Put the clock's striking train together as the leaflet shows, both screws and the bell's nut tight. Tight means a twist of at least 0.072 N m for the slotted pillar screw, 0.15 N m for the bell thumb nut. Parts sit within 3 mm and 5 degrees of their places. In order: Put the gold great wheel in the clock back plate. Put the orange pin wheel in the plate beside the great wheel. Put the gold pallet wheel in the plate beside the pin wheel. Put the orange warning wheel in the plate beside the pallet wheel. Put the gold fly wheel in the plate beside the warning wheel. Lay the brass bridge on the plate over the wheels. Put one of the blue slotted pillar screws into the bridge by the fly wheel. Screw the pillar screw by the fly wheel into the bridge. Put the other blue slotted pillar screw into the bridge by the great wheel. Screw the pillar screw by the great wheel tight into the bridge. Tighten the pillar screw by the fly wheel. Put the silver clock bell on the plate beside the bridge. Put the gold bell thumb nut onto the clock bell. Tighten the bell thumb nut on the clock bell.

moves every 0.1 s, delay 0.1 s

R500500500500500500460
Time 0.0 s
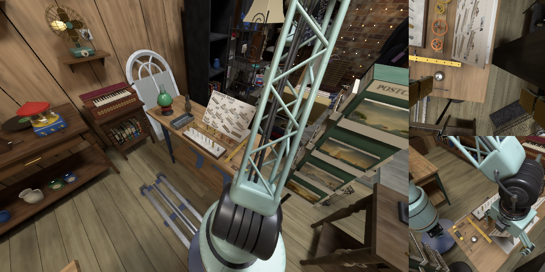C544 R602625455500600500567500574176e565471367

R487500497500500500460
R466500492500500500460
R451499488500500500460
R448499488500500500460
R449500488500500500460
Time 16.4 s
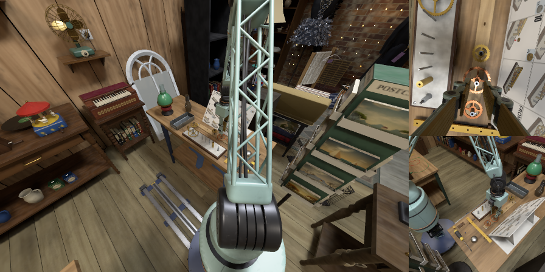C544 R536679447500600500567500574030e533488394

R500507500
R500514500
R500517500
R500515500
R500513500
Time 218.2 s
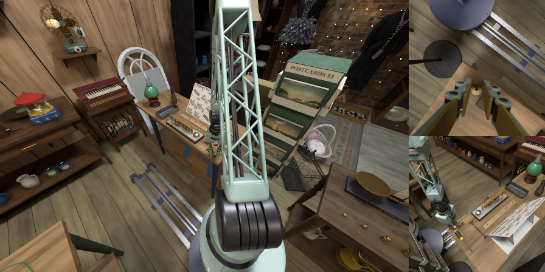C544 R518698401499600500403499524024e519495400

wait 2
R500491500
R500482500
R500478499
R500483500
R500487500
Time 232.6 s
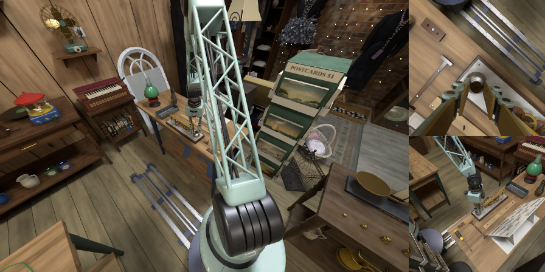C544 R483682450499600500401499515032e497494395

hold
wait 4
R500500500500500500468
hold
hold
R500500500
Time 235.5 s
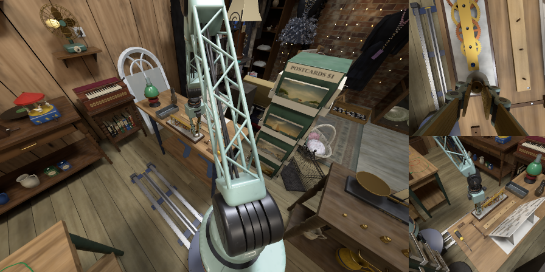C544 R484682450500600500590500545023e497494395

R500500500500540501500
R500500500500540501500
R499500500500540500500
R500500500500540500500
R500500500500540500500
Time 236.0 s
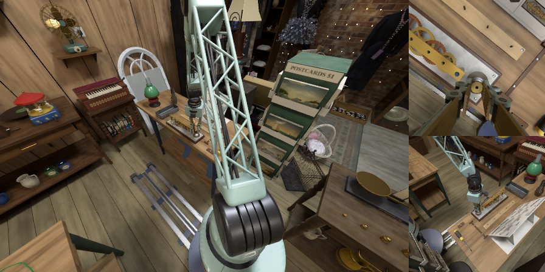C544 R484683450500600501596500471023e497494395

R500500500500540500500
R500500500500540501500
R500500500500540501500
R500500500500541500500
R500500500500540500500
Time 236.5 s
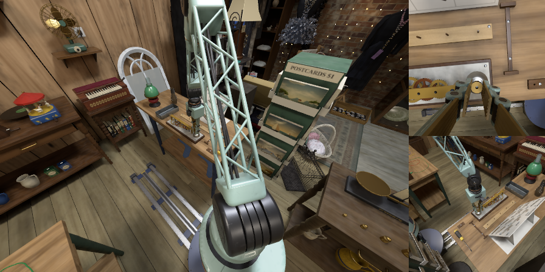C544 R484683450499600500550501413023e497494395

R500500500500540501500
R500500500500540501500
R500500500500540500500
R500500500499540499500
R500500500499540501500
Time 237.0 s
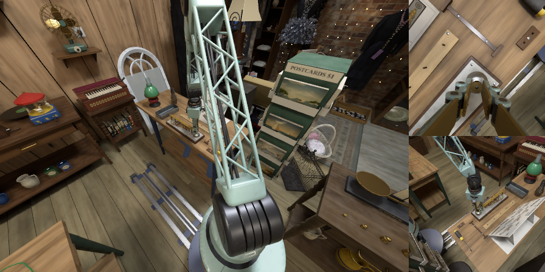C544 R484683450500600501477501403023e497494395

R500500500500540501500
R500500500500540500500
R500500500500528499500
R500500500500512500500
hold
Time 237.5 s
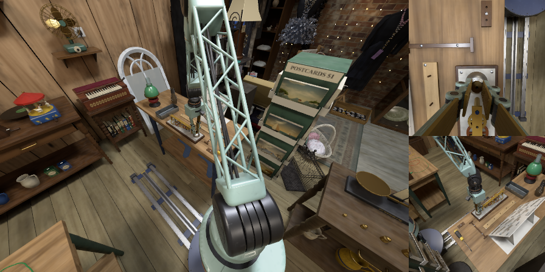C544 R484683450500600500420500439023e497494395

hold
R500500500500500500510
R500500500500500500509
hold
hold
hold
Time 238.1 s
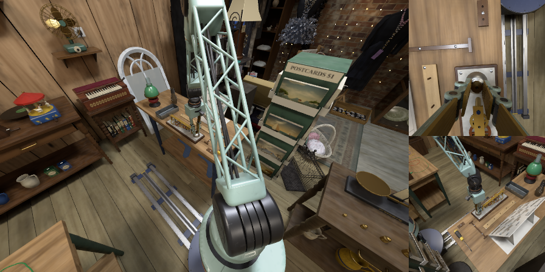C544 R484683450500600500419500441032e497494395

hold
R500500500500495500500
R500500500500480500500
R500500500500466500500
R500500500500460500500
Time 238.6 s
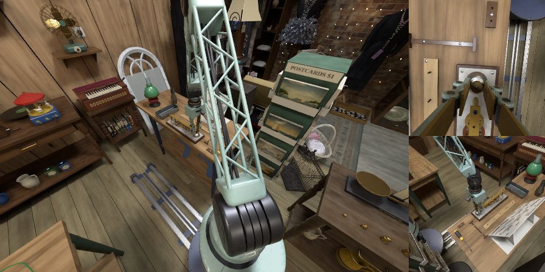C544 R484683450500600500432500427032e497494395

R500500500500460500500
R500500500500460500500
R500500500500460500500
R500500500500460500500
R500500500500460500500
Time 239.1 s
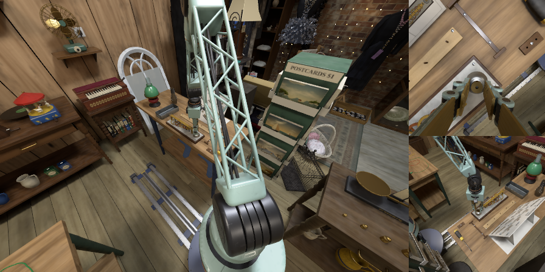C544 R484683450500600500501500400032e497494395

R500500500500460500500
R500500500500460500500
R500500500501460500500
R500500500501460500500
R500500500500460500500
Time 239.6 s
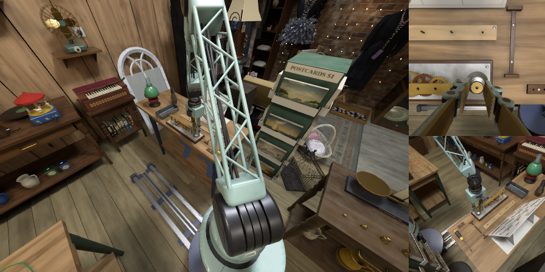C544 R484683450500600501569501428032e497494395

R500500500500460500500
R500500500500460500500
R500500500500460500500
R500500501500460500500
R500500500500460500500
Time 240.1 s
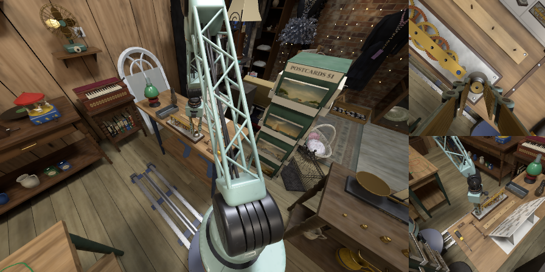C544 R484683450499600500600501495032e497494395

R500500500500460500500
R500500500500460500500
R500500500500460500500
R500500500501460500500
R500500500501460500500
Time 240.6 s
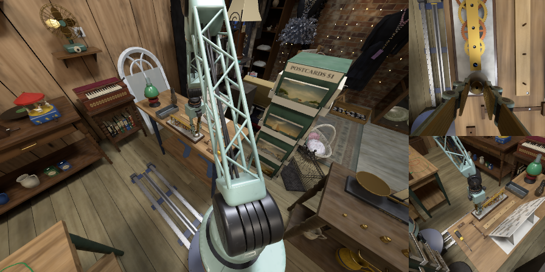C544 R484683450499600500576501565032e497494396

R500500500500460500500
R500500500500460499500
R500500500500460499500
R500500499500460500500
R500500500500461500500
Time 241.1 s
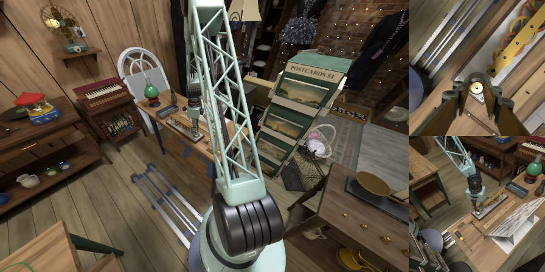C544 R484683450500600500510500599032e497494396

R500500500500461500500
R500500500500460500500
R500500500500460500500
R500500500500460500500
R500500500501460500500
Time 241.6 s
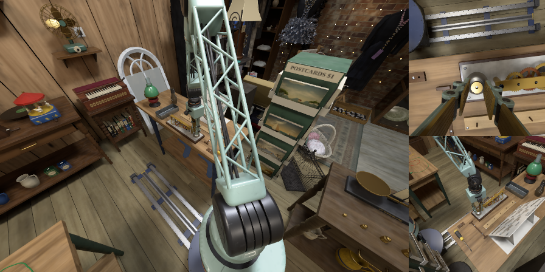C544 R483683450500600500440500580032e497494396

R500500500500460500500
R500500500500460500500
R500500501500461500500
R500500500500474500500
R500500500500490500500
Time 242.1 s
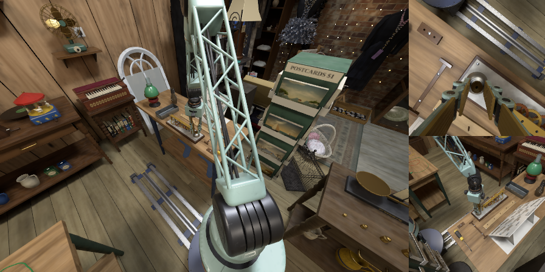C544 R484683450500600500402500519032e497494396

hold
hold
R500500500500500500468
hold
hold
hold
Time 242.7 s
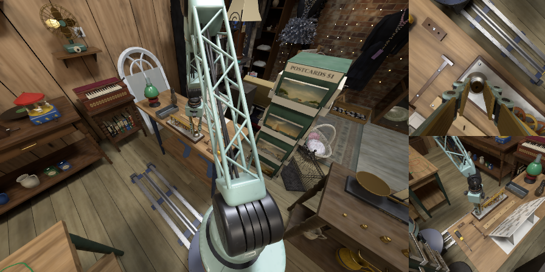C544 R484683450500600500401500515026e497494395

hold
hold
R500500500500501500500
R500500500500514500500
R500500500500530500500
R500500500500538500500
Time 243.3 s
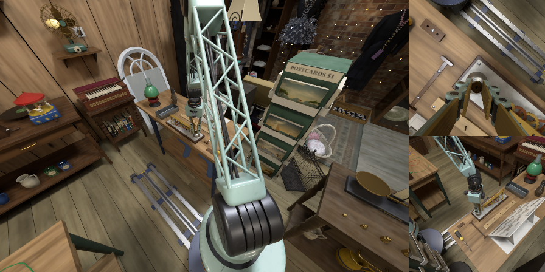C544 R484683450500600500403500523023e497494395

R500500500500540500500
R500500500500540501500
R500500500500540501500
R500500500500540500500
R499500500500540500500
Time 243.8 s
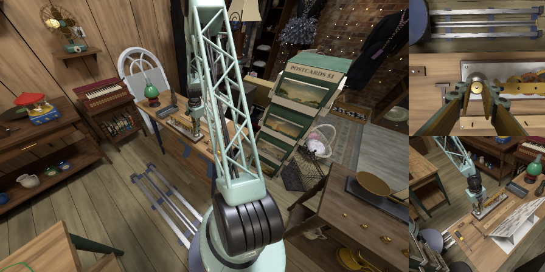C544 R484683450499600500444499583023e497494396

R499500500500540500500
R499500500500540501500
R500500500500540500500
R500500500500540500500
R499500500500540501500
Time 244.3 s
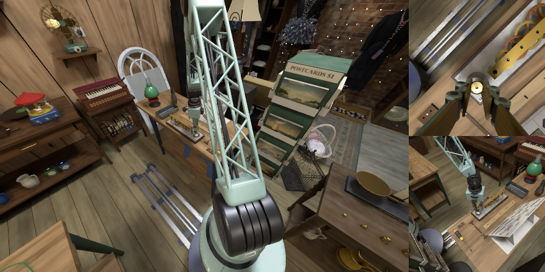C544 R484683450500600500516500599023e497494395

R499500500500540501500
R500500500500540501500
R500500500500540500500
R500500500500540500500
R499500500499540501500
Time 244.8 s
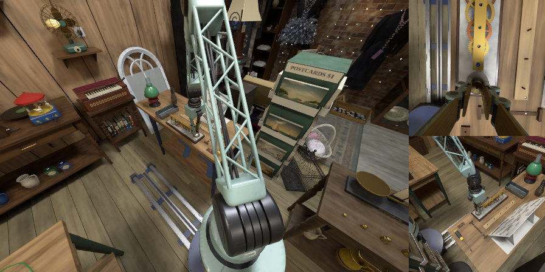C544 R484683450500600501579500561023e497494395

R499500501500540501500
R500500501500540500500
R500500500500540500500
R500500500500540501500
R500500500500540501500
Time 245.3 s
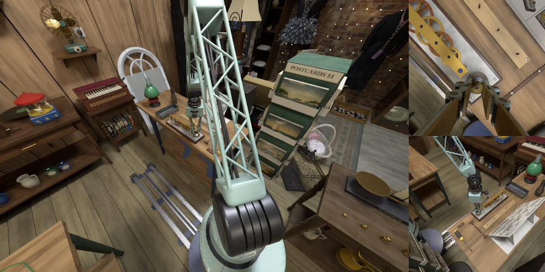C544 R484683450500600500600500490023e497494395

R500500501500541500500
R500500500500541500500
R500500500500540501500
R500500500500540501500
R500500500500540500500
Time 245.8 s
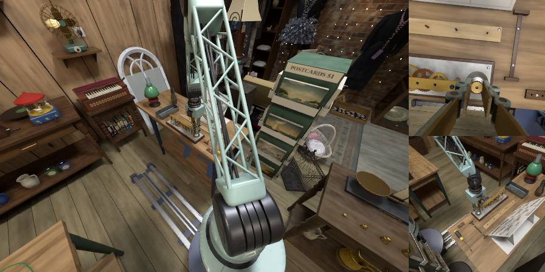C544 R484683450500600500566500425023e497494396

R500500500500540500500
R500500500500540500500
R500500500500540501500
R500500500500540500500
R500500500500540500500
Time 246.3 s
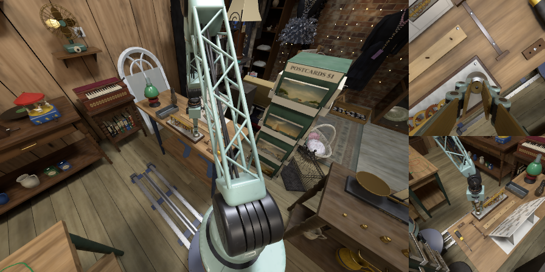C544 R484683450500600500496500400023e497494396

R500500500500540500500
R500500500500540500500
R500500500500540500500
R500500500500533501500
R500500500500517500500
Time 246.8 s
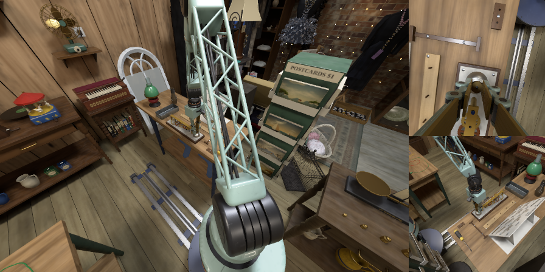C544 R484683450500600500429500430023e497494396

hold
R500500500500500500500
hold
hold
R500500500500500500510
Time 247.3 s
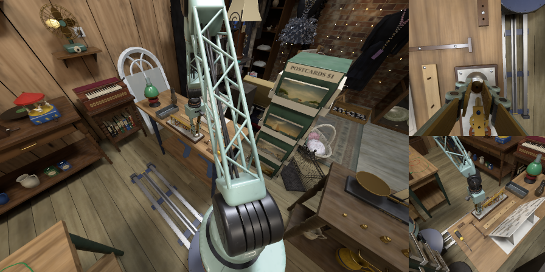C544 R484683450500600500419500441023e497494396

R500500500500500500509
hold
hold
R500500500500492500500
R500500500500476500500
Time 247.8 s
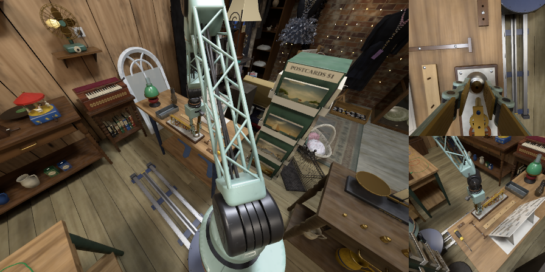C544 R484683450500600500419500441032e497494396

R500500500500464500500
R500500500500460500500
R500500500500460500500
R500500500500460500500
R500500500500460500500
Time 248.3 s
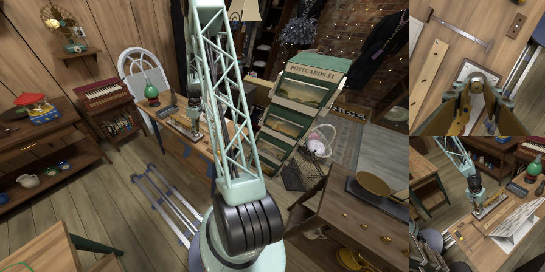C544 R484683450500600500467500406032e497494396

R500500500500460500500
R500500500500460500500
R500500500500460500500
R500500500500460500500
R500500500501460500500
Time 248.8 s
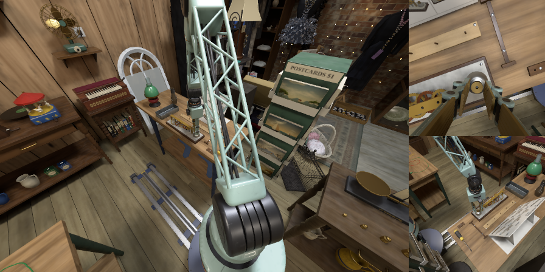C544 R484683450499600500541500409032e497494396

R500500500501460500500
R500499500500460500500
R500500500500460500500
R500500500500460500500
R500500500500460500500
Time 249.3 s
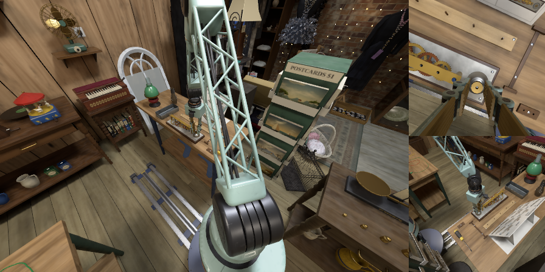C544 R484683450499600500592501462032e497494396

R500500501500460500500
R500500500500460500500
R500500500501460500500
R500500500501460500500
R500500500500460499500
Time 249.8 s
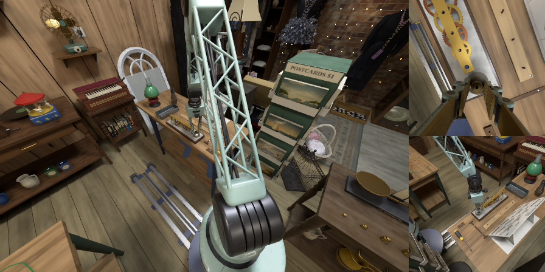C544 R484683450499600500593501536032e497494396

R500500500500461499500
R500500500500461500500
R500500500500460500500
R500500500500460500500
R500500499500467500500
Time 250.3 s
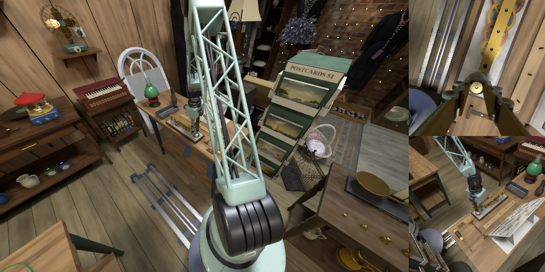C544 R484683450500600500544500590032e497494396

R500500500500483500500
hold
R500500500
hold
hold
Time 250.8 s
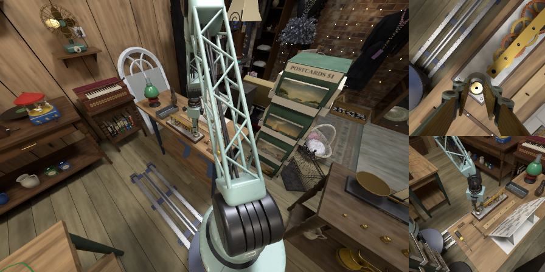C544 R483683450500600500515500599032e497494396

R500500500500500500468
hold
hold
hold
hold
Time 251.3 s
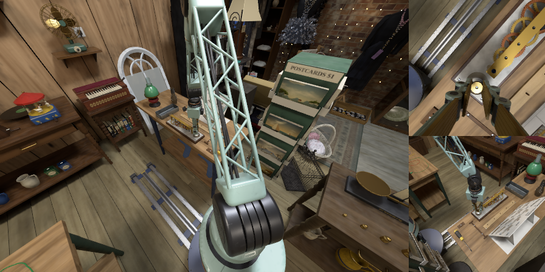C544 R484683450500600500515500599023e497494396

hold
R500500500500502500500
R500500500500516500500
R500500500500532500500
R500500500500540500500
R500500500500541500500
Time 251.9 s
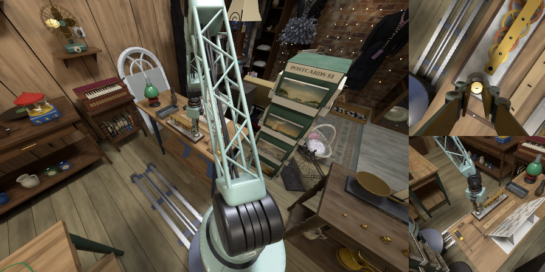C544 R484683450500600500538500592023e497494396

R500500500500541500500
R500500500500541500500
R500500500500541500500
R500500500500541500500
R500500500500541500500
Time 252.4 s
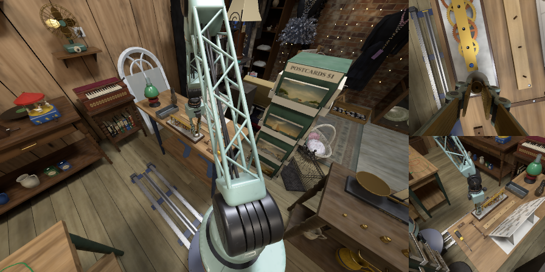C544 R484683450500600500592500539023e497494396

R500500500500539500500
R500500500500526500500
hold
hold
hold
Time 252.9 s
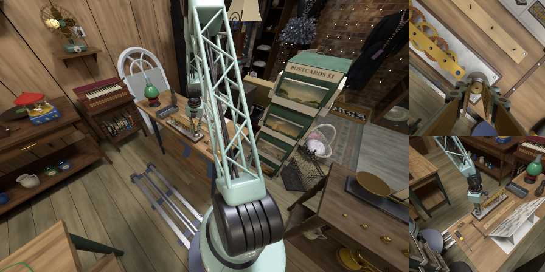C544 R484683450500600500599500486023e497494396

R500500500500511500500
R500500500500522500500
R500500500500525501500
R500500500500525501500
R500500500500526500500
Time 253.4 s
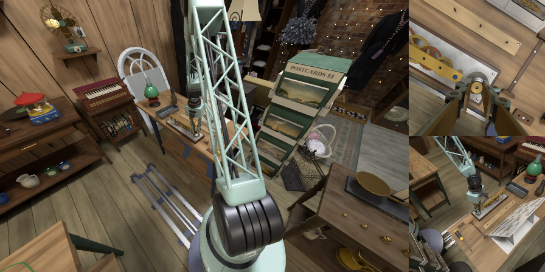C544 R484683450500600500593500462023e497494396

R500500500500526500500
R500500500500525500500
R500500500500525500500
R500500500500526501500
R500500500500525501500
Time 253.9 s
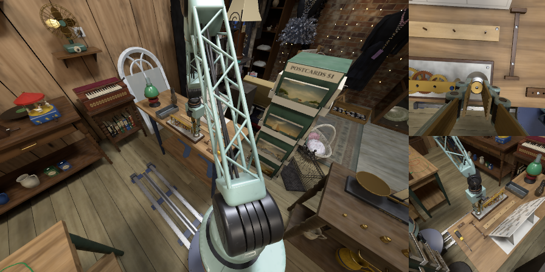C544 R484683450500600500564500423023e497494396

R500500500500518500500
R500500500500511499500
R499500500500509500500
R499500500500509501500
R500500500500500500500
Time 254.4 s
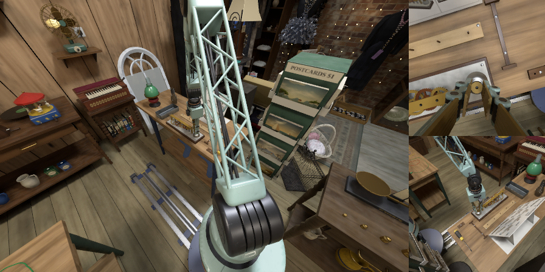C544 R484683450500600500538500407023e497494396

hold
hold
hold
hold
R500500500500501500500
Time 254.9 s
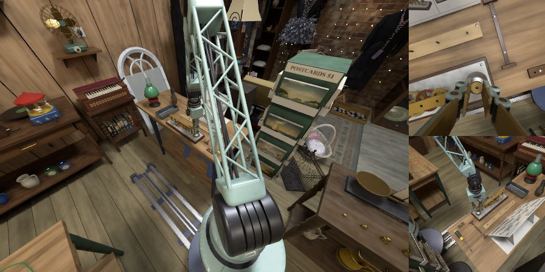C544 R484683450500600500538500407023e497494396

R500500500500506500500
R500500500500513500500
R500500500500516500500
R500500500500516500500
R500500500500511500500
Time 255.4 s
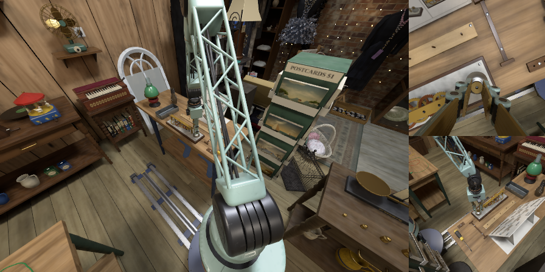C544 R484683450500600500524500403023e497494396

hold
hold
R500500500500501500517
hold
hold
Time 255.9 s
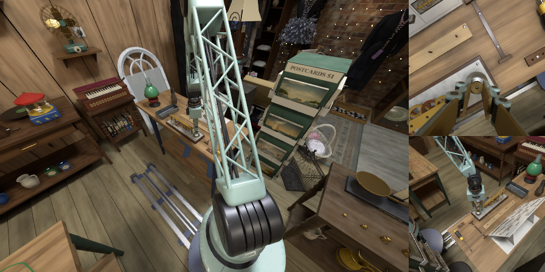C544 R484683450500600500516500401023e497494396

hold
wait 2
R500499500
R500492500
R500483500
R500474500
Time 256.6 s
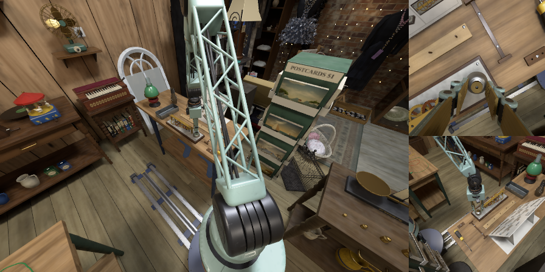C544 R484682450500600500515500401040e497493395

R500469500
R500462500
R500458499
R500456500
R500457500
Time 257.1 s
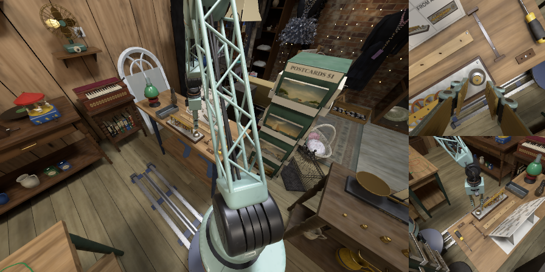C544 R484664450500600501515501401040e500482384

R500462500
R500470500
R500483501
hold
R500501500
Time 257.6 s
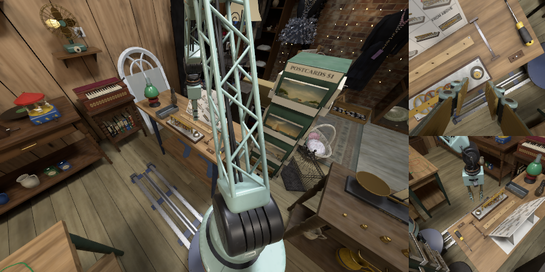C544 R484646450500600501515501401040e502473373

hold
hold
hold
hold
hold
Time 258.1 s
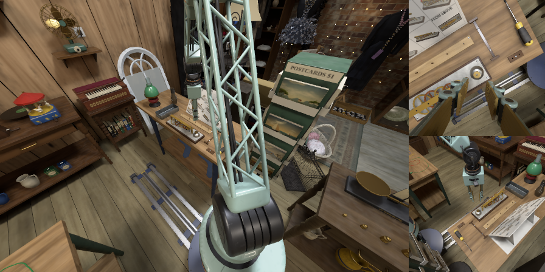C544 R484646450500600500515500401040e502473374

hold
hold
hold
hold
hold
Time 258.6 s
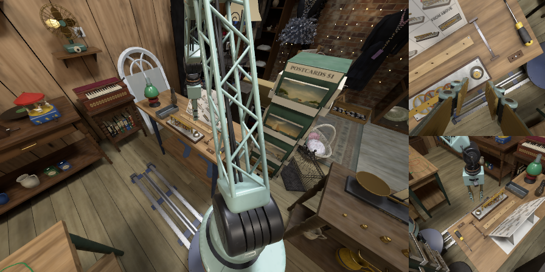C544 R484646450500600500515500401040e502473374

done
